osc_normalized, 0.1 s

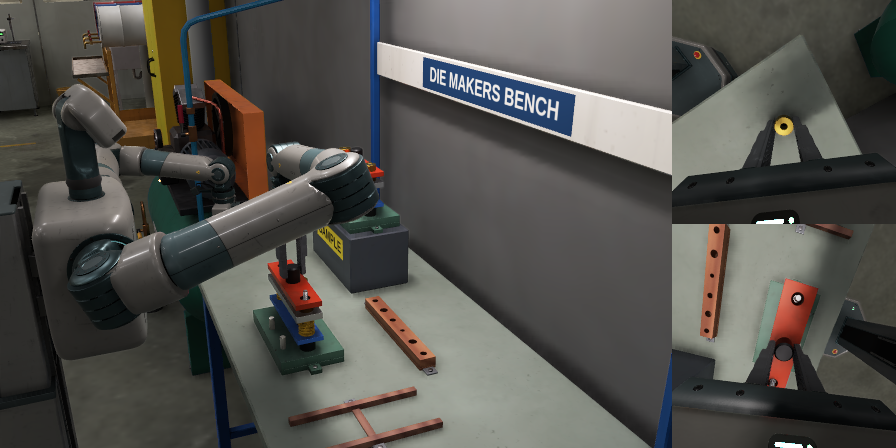R 460 6 184, 0 0 -100, -99 -12 0, 33. L 412 554 15, 0 0 -100, 39 92 0, 33. Base. Camera 90 -1334 832, 31 88 -36, 94 -34 -2

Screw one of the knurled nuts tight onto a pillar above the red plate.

[0.000, 0.000, 0.000, 0.000, 0.000, 0.000, 1.00, 0.000, 0.000, 0.000, 0.000, 0.000, 0.000, 1.00, 0.000, 0.000, 0.000]
